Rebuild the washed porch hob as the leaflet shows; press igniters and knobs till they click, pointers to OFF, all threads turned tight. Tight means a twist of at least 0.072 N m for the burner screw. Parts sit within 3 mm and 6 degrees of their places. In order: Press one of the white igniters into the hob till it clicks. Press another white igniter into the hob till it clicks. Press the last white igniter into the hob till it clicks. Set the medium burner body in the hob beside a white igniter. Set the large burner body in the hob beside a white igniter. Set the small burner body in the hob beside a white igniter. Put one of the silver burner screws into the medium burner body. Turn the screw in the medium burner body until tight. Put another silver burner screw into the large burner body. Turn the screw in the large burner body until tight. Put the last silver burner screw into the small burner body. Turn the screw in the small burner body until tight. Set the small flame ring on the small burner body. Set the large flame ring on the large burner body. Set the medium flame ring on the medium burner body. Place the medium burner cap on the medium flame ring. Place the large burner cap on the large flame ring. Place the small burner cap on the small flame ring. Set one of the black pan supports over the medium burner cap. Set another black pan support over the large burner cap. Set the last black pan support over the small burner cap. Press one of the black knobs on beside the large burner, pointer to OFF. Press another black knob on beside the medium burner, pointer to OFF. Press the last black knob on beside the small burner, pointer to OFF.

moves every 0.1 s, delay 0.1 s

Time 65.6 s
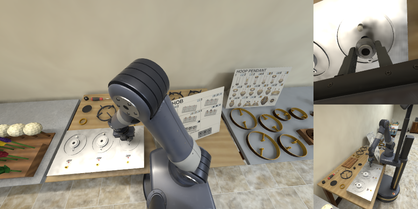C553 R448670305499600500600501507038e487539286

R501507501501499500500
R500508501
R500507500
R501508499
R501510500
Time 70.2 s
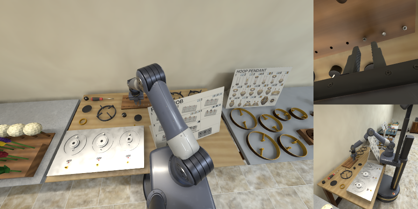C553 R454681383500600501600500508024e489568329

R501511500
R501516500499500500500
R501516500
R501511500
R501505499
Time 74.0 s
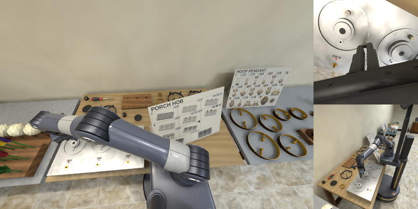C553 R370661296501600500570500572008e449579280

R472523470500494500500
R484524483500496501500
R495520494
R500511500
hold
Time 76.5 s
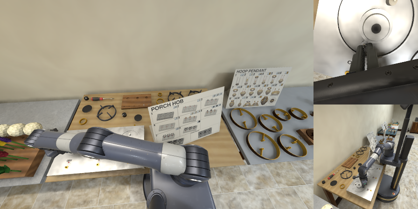C553 R362677287500600500566500575008e443596276

R499499499500541500500
R499499499500550501500
R498499499501552501500
R498499500501552500500
R498499501500551500500
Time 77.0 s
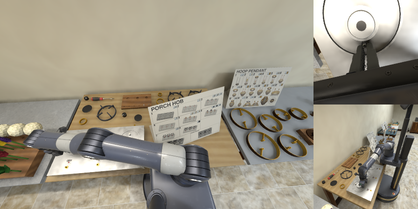C553 R360677286500600500600500506008e442598276

R498499501500552500500
R499499502500548500510
R500499501501531500504
hold
R501500499500501501500
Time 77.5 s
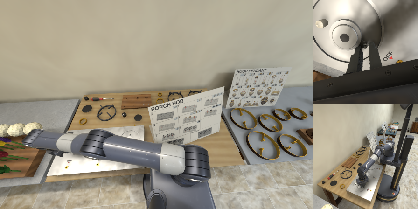C553 R359677287500600500576500435012e442601276

R501500500500496501500
R502499500500478500500
R504500499500458500500
R505500498500449500500
R504500499500448500500
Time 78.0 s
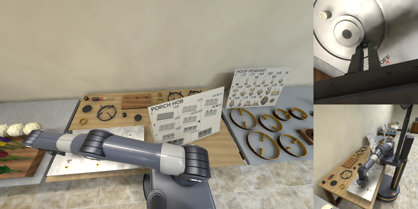C553 R360677287500600500596500472012e442598276

R504500500499445500500
R505499501499443500500
R505499502500442500500
R504499502500448500496
R502499500500489500500
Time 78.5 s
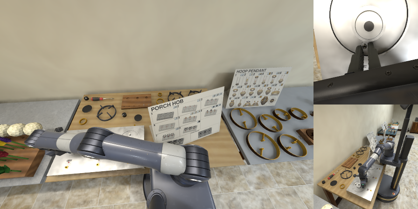C553 R362677287500600500573500569012e443596276

R499499499500534500500
R499499499500555500500
R498499499500560500500
R498499500501559500500
R498499500501560500500
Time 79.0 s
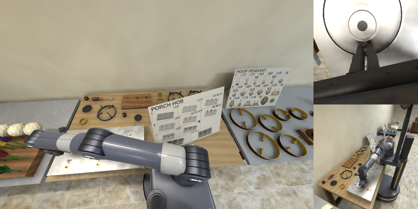C553 R360677286500600500600500506008e442598276

R498499501500559500500
R499499502500552500504
R501499501500511500500
R503499499500466501500
R504499498500444501500
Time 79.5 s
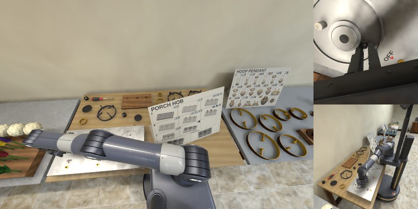C553 R360677287500600500585500447012e442600276

R505499499500440500500
R505500500500441500500
R504499500500442500500
R504499501500441500500
R504499502499449500496
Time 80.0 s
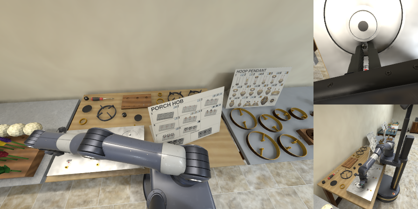C553 R361677287500600500585500552012e443596276

R502499501499489500500
R500499499500535500500
R499499499501556500500
R498499499501559500500
R498499500500559500500
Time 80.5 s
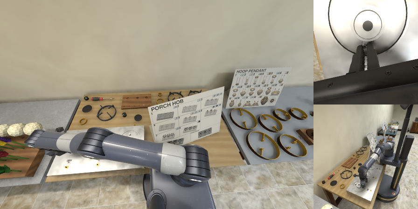C553 R361677287500600500596500527008e442597276

R498499501500559500500
R498499502500559500500
R499499502501550500504
R501499501501509500500
R503499499500465501500
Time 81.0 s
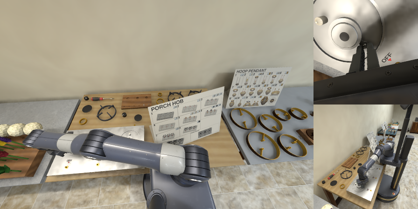C553 R359677287500600500577500436012e442601276

R504499498499445501500
R504499499500442500500
R505500500500441500500
R505499500500441500500
R504498502500440500500
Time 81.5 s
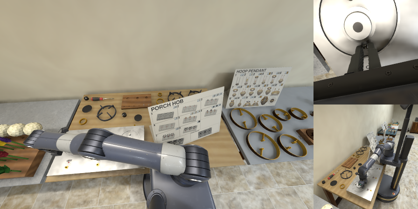C553 R361677287500600500595500532012e443596276

R504499502500449500496
R502500500500490500500
R501499499500534500500
R499499498500556500500
R499499499500560500500
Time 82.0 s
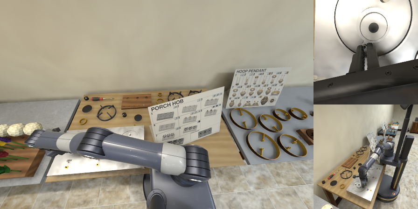C553 R361677287499600500587501549008e443596276

R498499499500560500500
R498499500500560500500
R498499501500559500500
R498499501500551500504
R500499500500510500500
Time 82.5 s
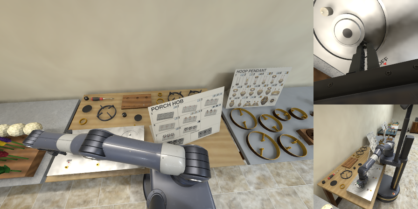C553 R360677287500600500583500444008e442601276

R503500499500466501500
R505500499500444501500
R505498499500441500500
R505499500500441500500
R505499500500440500500
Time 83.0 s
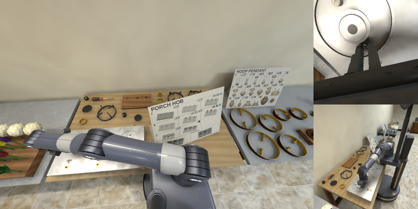C553 R360677287500600500599500511012e442597276

R504499502500441500500
R503499502499450500496
R502499501499490500500
R500499499500534500500
R499499498501555499500
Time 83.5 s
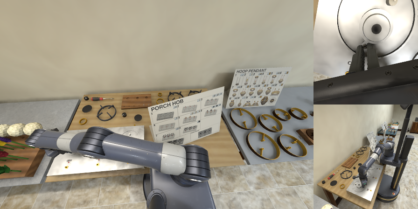C553 R361677287499600499575501566008e443596276

R498499499501559500500
R498499499500558500500
R498499500500560500500
R498499501500560500500
R498499502501552501504
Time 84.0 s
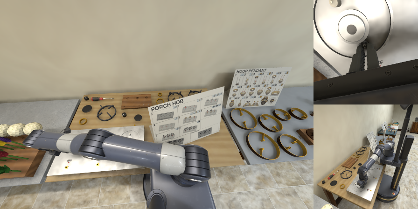C553 R360677287500600500593500462008e442601276

R501499500500510501500
R503499499500466500500
R504499499500445500500
R504500499500444500500
R503499499500465500500
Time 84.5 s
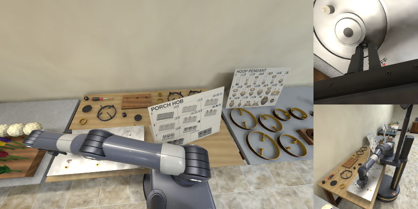C553 R360677287500600500599500488012e442598276

R502499500500488500500
R502499500
hold
hold
R502499500500476500500
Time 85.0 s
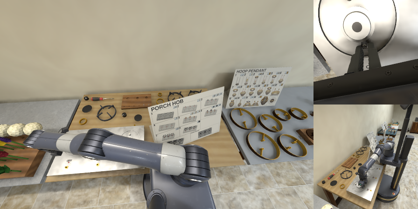C553 R361677286500600500600500508012e442598276

R504499501499451500500
R505499502499441500500
R503499502500448501496
R501499500500489500500
R500499499500534500500
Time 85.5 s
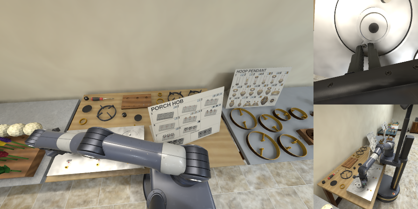C553 R361677287499600500566500575008e443596276

R499499498500555500500
R498499499500559500497
R498499500500559500500
R498499500501559500500
R498499501501559500500
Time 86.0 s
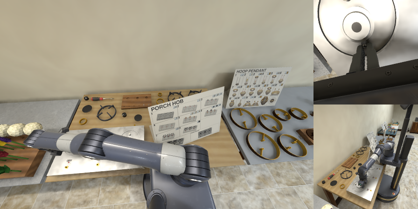C553 R360677287500600500599500483008e442599276

R499499501500550500504
R501499500500511500500
R503499499500466501500
R504499499500444501500
R504499499500441500500
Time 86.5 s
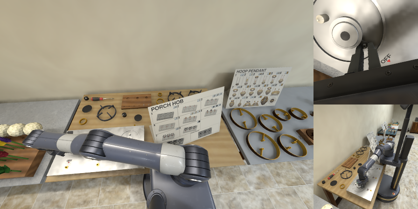C553 R360677287500600500594500467012e442598276

R505500500500441500500
R505499501500442500500
R505499502500440500500
R504499501499448500496
R501499500500491500500
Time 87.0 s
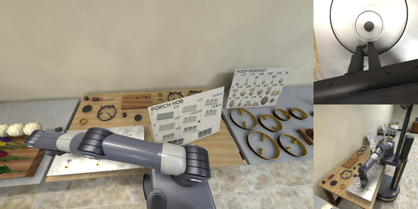C553 R362677287499600500572500569010e443595276

R500499499500535500500
R499499499500555500500
R498499499500559500500
R498499500501559500500
R498499501501560500500
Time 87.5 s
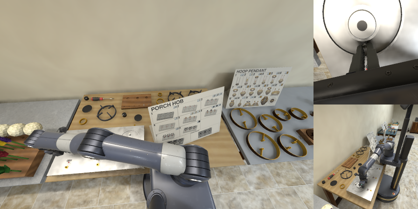C553 R360677286500600500600500506008e442598276

R498499502500559500500
R499499502500551500504
R501499501500511500500
R503499499500466501500
R504499498500444501500
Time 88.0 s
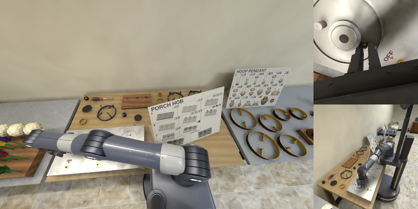C553 R360677287500600500585500448012e442600276

R504499499500441500500
R505500500500441500500
R505499501500441500500
R504498501500441500500
R504499501500448500496
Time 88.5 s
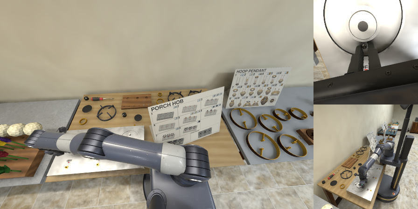C553 R361677287499600500585500552012e443596276

R502500500500490500500
R500499499500535500500
R499499499500556500500
R498499499500560500500
R498499500500559500500
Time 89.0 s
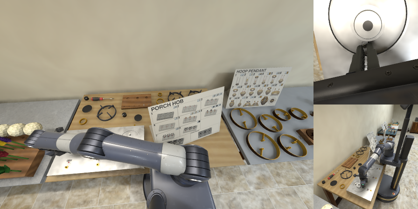C553 R361677287500600500596500527008e442597276

R498499501500558500500
R498499502500558500500
R499499502501551500504
R501499501501511500500
R503499499500467501500
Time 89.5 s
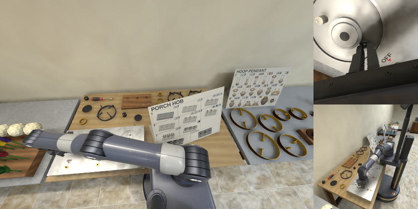C553 R359677287500600500577500436012e442601276

R504499498499445501500
R505499499500440500500
R505500500500440500500
R504499500500441500500
R504499501500440500500
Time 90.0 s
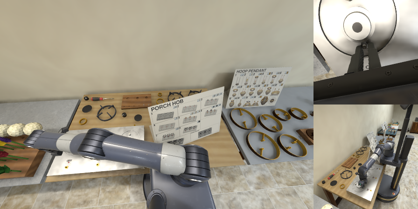C553 R361677287500600500595500532012e442596276

R504499502500448500496
R502499501500491500500
R500499499500535500500
R499499499500555500500
R498499499500560500500
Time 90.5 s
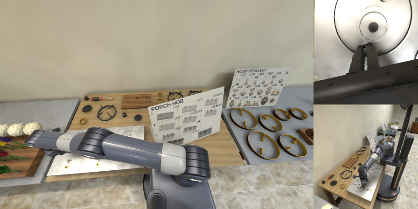C553 R361677287500600500587500549008e443597276

R498499500500560500500
R498499500500560500500
R498499501501560500500
R499499502501552500504
R501499501500510501500
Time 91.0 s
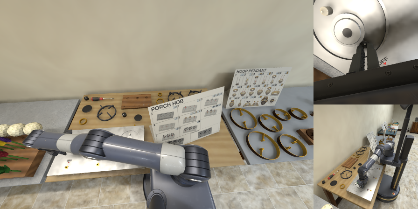C553 R359677287500600500583500444008e442601276

R503499499500466501500
R504499498500444500500
R504499499500441500500
R505500500500441500500
R505499501499441500500
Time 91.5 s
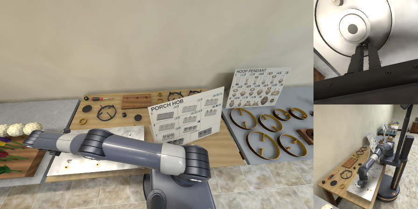C553 R361677287500600500599500511012e442597276

R504499501499441500500
R504499502500449500496
R502499500500489500500
R500499499500535500500
R499499499500556500500
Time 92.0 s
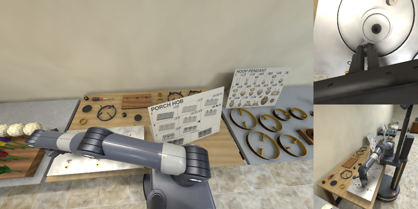C553 R361677287500600500575501566008e443596276

R498499499501559500497
R498499500501559500500
R498499501500559500500
R498499501500560500500
R499499502500552500504
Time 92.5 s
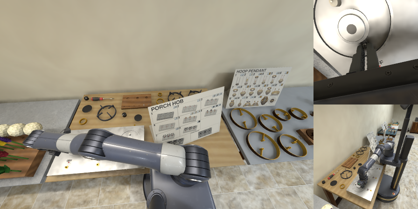C553 R360677287500600500593500463008e442600276

R501499501500511500500
R503500499500465500500
R504500498500444501500
R504499499500445501500
R503498499500466500500
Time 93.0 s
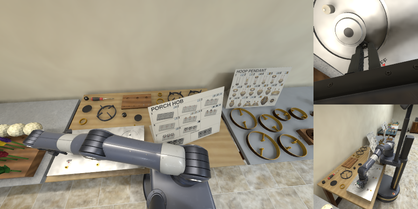C553 R360677287500600500599500488012e442598276

hold
R502500500500498500500
hold
R501499500
hold
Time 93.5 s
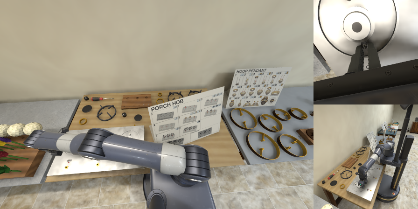C553 R361677287500600500600500509012e442598276

hold
R503499500500476500500
R504499501500451500500
R504499502500441500500
R504499502499448500496
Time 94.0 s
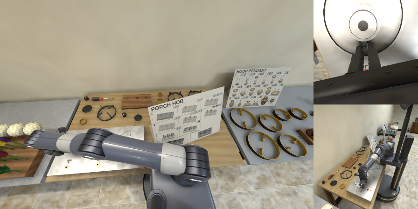C553 R361677287500600500585500552012e442596276

R502499500500490500500
R500499499500534500500
R499499499500555500500
R498499499500559500500
R498499500501559500500
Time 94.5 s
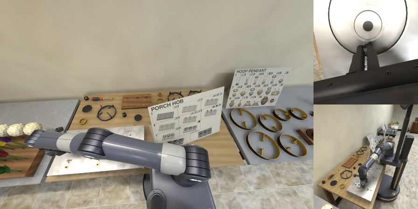C553 R361677287500600500596500528008e442598276

R498499500501560500500
R498499501500559500500
R499499502500551501504
R501499501500509501500
R503499499500465500500
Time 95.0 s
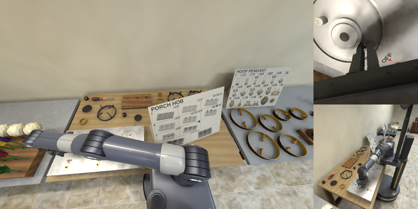C553 R359677287500600500577500436012e442600276

R504499498500445500500
R504499499500440500500
R505499500500441500500
R505499500500442500500
R504499501499441500500
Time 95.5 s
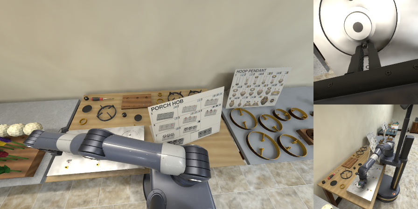C553 R361677287500600500595500532012e442597276

R503499502499448500496
R502500501500490500500
R500499499501534500500
R499499498500555500500
R498499499500559500500
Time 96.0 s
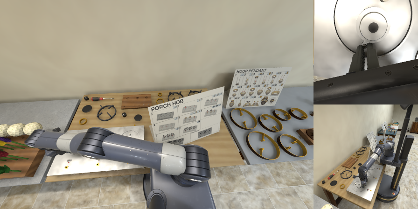C553 R361677287500600500588500548008e442597276

R498499500500558500500
R498499500501559500500
R498499501501560500500
R499499501501551501504
R501499500500509501500
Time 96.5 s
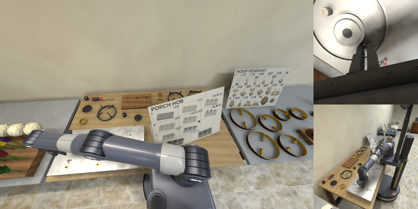C553 R360677287501600500583500444010e442601276

R503499499500465500500
R504499499500445500500
R504499499499442500500
R505499500499440500500
R505500501500440500500
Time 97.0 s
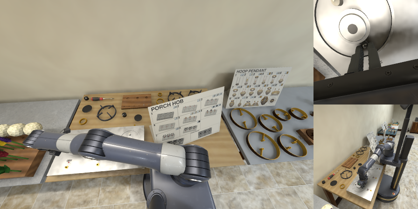C553 R360677287500600500599500511012e442598276

R504499501500441501500
R503499501500449500496
R502499501500491500500
R500499499500534500500
R499499499500555500500
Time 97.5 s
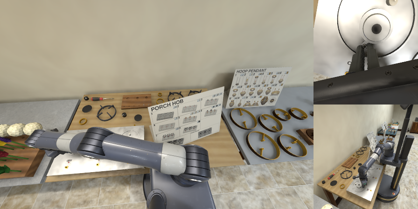C553 R361677287499600500576500565008e443596276

R498499499500559500500
R498499500500560500500
R498499500500559500500
R498499501501559500500
R499499502501551500504
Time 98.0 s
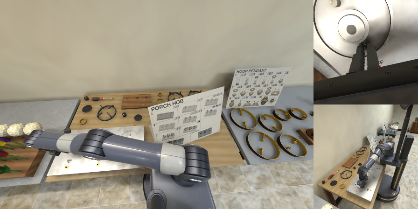C553 R360677287500600500592500462008e442601276

R501499501500509501500
R503499499500466501500
R504499498500444500500
R504499498500441500500
R505500500499440500500
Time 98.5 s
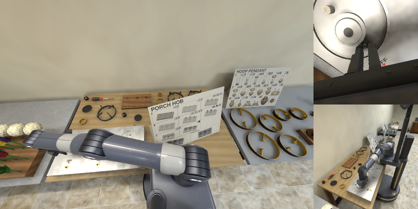C553 R360677287500600500599500489012e442598276

R505499501499441500500
R504499502500441500500
R503499501500450500496
R502499500500490500500
R500499499500534500500
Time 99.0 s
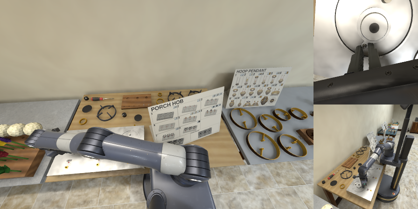C553 R361677287500600500565500576009e443596276

R499499499500555500497
R498499499500559500500
R498499500501559500500
R498499500501559500500
R498499501500559500500
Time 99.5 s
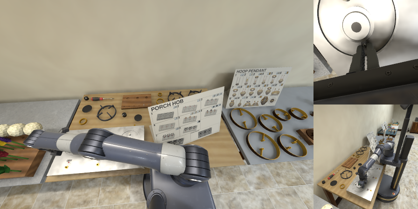C553 R360677287500600500599500484008e442599276

R499499502500552500504
R501499501500510500500
R503499499500466501500
R504499498500445501500
R505499499500440500500
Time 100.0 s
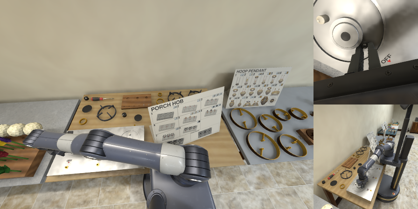C553 R360677287500600500594500466012e442599276

R505500500500440500500
R505499500500440500500
R504499501500440500500
R503499502500449500496
R502499501500491500500
